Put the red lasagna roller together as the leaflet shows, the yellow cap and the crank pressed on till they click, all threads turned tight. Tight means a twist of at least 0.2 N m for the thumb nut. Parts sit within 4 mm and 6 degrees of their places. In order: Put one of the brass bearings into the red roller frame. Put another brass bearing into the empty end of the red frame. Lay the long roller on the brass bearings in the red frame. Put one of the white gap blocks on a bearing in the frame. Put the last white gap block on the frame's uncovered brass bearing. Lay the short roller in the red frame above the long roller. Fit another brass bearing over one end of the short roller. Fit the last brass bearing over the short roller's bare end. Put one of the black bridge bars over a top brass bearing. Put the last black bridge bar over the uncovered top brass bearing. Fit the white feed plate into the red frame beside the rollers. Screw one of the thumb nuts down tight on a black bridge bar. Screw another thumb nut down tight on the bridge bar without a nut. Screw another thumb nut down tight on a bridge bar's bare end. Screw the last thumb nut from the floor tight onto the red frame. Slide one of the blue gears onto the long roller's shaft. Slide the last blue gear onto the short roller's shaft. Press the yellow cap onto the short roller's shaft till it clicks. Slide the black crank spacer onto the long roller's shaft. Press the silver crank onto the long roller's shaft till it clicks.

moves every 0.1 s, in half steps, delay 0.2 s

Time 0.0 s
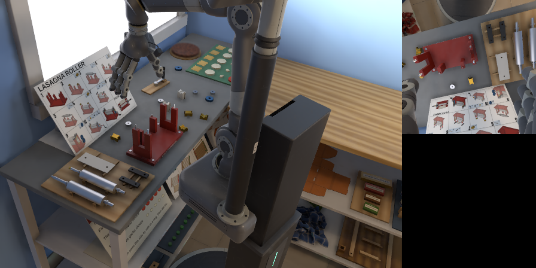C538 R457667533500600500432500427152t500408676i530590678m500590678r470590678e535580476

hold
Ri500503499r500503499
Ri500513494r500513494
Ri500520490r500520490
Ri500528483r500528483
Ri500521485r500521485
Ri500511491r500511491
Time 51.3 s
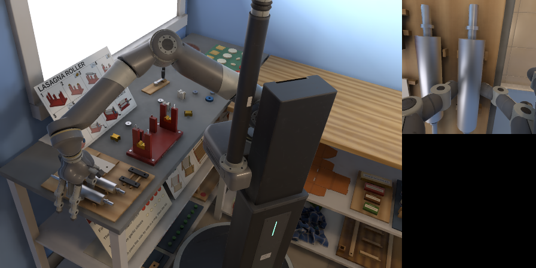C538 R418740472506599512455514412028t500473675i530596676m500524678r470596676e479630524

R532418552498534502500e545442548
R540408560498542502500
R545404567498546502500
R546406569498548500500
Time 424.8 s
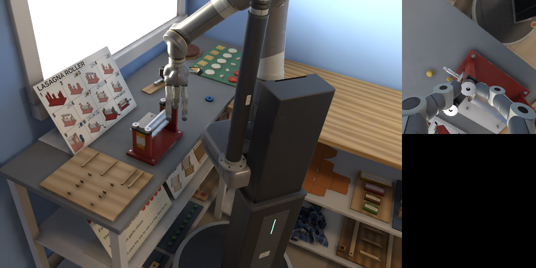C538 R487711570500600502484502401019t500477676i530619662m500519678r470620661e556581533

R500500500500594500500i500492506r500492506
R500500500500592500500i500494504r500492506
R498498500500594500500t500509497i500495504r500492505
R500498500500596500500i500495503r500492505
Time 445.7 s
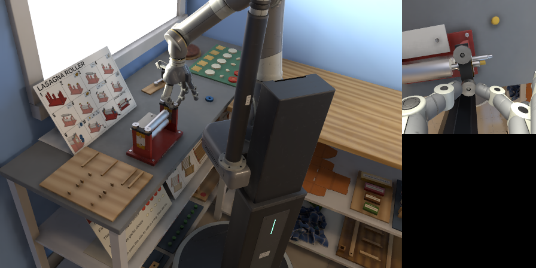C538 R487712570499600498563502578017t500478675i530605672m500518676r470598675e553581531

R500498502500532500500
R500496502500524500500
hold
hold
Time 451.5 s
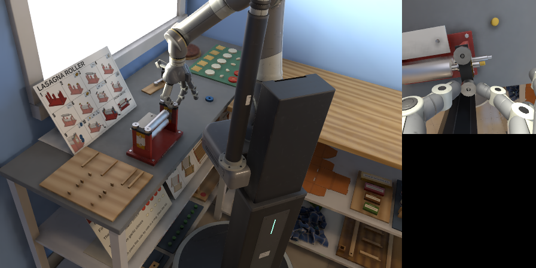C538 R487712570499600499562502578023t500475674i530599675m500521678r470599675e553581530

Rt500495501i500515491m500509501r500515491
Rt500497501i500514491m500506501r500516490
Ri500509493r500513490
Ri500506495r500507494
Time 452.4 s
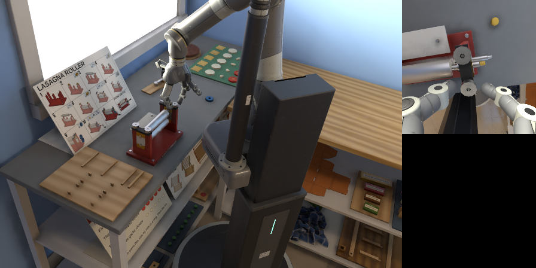C538 R487712570499600499562502578037t500469676i530618663m500529678r470622660e553581530

R501460515500500502500r500500499
R501458553499494504500i500504496
R502464595500488508500
R503474619500484510500i500502498
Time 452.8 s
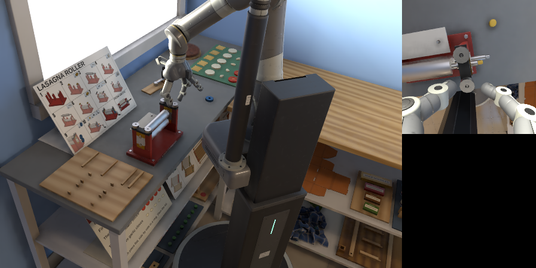C538 R487704575497600499561503580037t500469676i530622659m500529678r470624657e555580527

R504480626502484511500r500501500
R506488626504484511500r500500501e504514579
R505496628504484511500r500500501e508520586
R505504630504486511500e507528590
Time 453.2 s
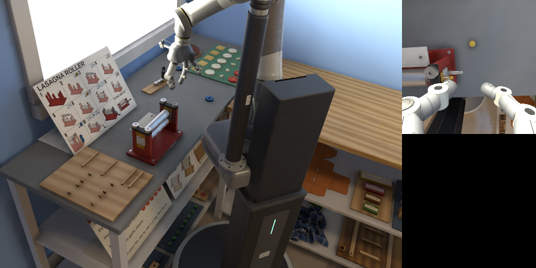C538 R487700599490600498551506586037t500469676i530625657m500529678r470626656e554583542

R503512628506486511500
R502526623508486510500r500501499
R503538619508486510500
R503546619508484512500
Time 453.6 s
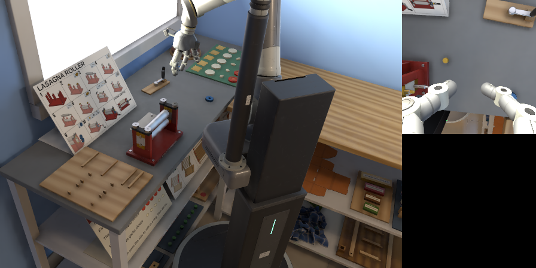C538 R488702628483598499540508591037t500469676i530625657m500529678r470623658e556590562

R501548619508484512500
R503550617508486512500
R502550617508486512500e514578589
R501550619508486510500e513586585
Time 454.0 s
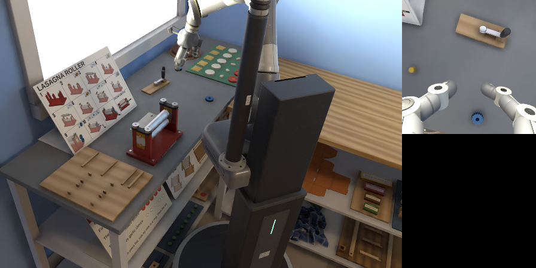C538 R489712654475597500528507596037t500469676i530625657m500529678r470623658e557604583

R503550619508486510500
R500548613508486512500
R499544608508488512500
R498538596508490510500
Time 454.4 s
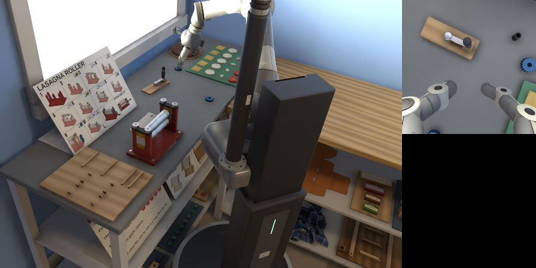C538 R489723681468595501516505599037t500469676i530625657m500529678r470623658e558626602

R497534579507492508500
R496530567505492507500
R493532554505494505500
R490538539505496503500
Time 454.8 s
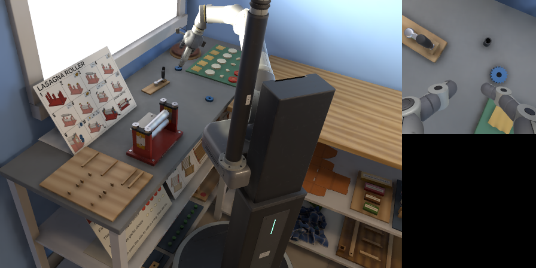C538 R490732702461592501506502600037t500469676i530625657m500529678r470623658e553649612

R486538519
R484534507
R489520504
hold
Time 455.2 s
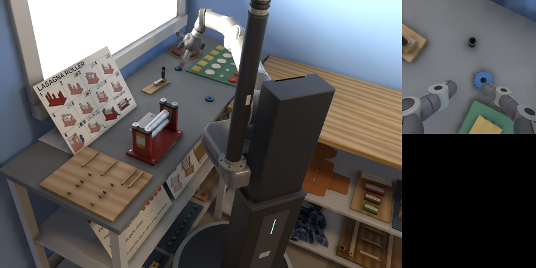C538 R487740707460592501504500600037t500469676i530625657m500529678r470623658e547662614

hold
hold
R500506500
R498512502
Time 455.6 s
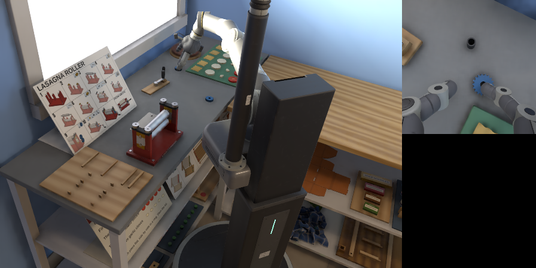C538 R486741708460592502504500600037t500469676i530625657m500529678r470623658e546663614

R498514502
R498512502
R500512502
R498512502
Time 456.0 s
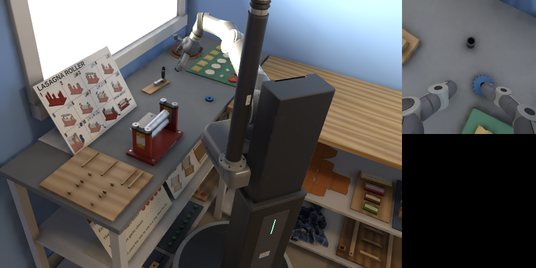C538 R486743708460592502504500600037t500469676i530625657m500529678r470623658e546665614

R498508502
R500502500
hold
hold
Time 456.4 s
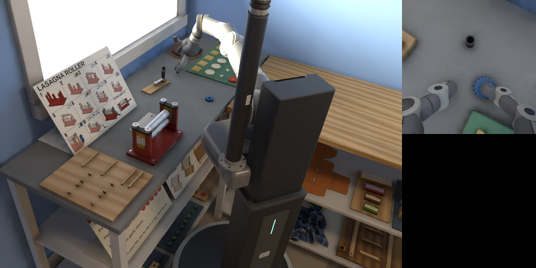C538 R486745708460592502504500600036t500469676i530625657m500529678r470623658e545667614

R497504493
R497506485
R495506474m500500501
R495506468
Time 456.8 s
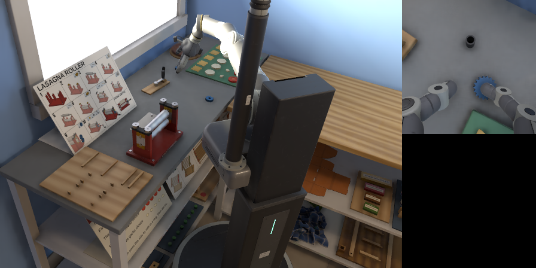C538 R485745707460591503504499600038t500469676i530625657m500530678r470623658e547663614

R493506466
R493506468
R493506468m500498500
R493506468
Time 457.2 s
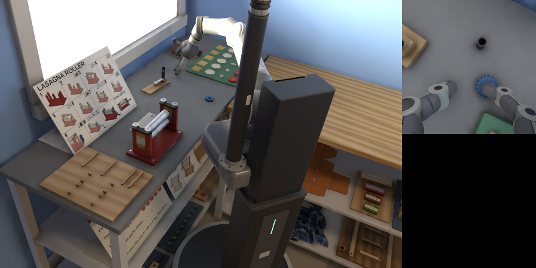C538 R484745701460591503505499600038t500469676i530625657m500531678r470623658e552653613

R493506466m500497500
R493506466
R493506468m500497500e515484495
R493506468e513486497
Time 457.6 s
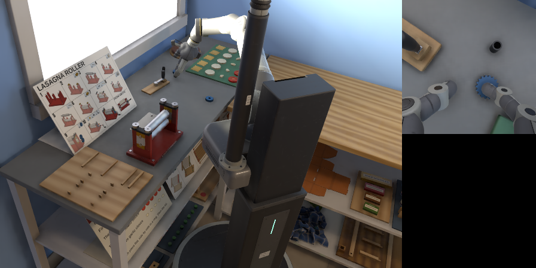C538 R483745695460591503505499600038t500469676i530625657m500530678r470623658e555646611

R493506468
R493506468
R495506468
R496506471m500498500
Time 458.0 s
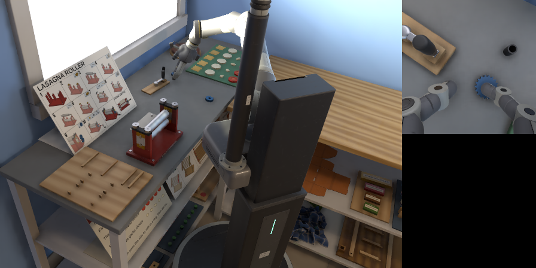C538 R481745688460591503504498600037t500469676i530625657m500529678r470623658e557641609

R496506481
hold
hold
hold
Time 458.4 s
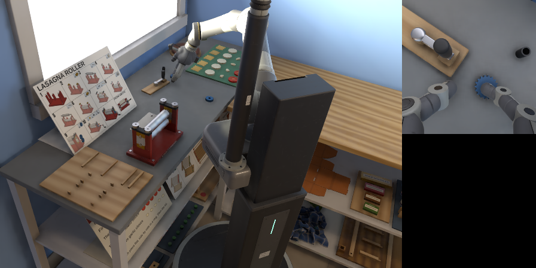C538 R481745684460591503505499600036t500469676i530625657m500529678r470623658e558638608

R498490498
R498476498
R498466500m500501500
R500468500
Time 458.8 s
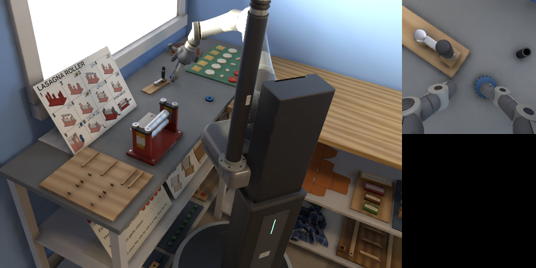C538 R481742684460592502504499600035t500469676i530625657m500527678r470623658e558637608

R500482500
R500494500
hold
hold
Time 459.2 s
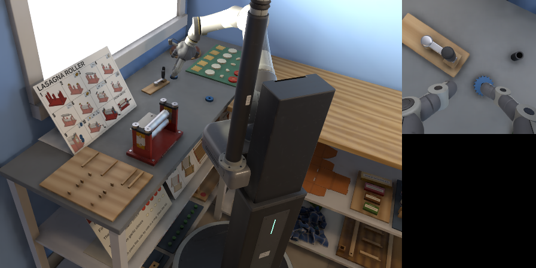C538 R481738684460592502504500600036t500469676i530625657m500529678r470623658e558635607

Rt500497502m500503501
Rt500482506m500518505
Rt500460506m500540505
Rt500447500m500549500
Rt500458496m500543495
hold
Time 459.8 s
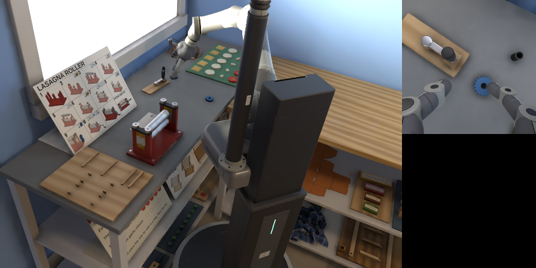C538 R481738684460592502504500600107t500435683i530625657m500565684r470623658e558635607

Rt500487495
hold
Rt500495498
R500500500500498500500t500505499m500492499
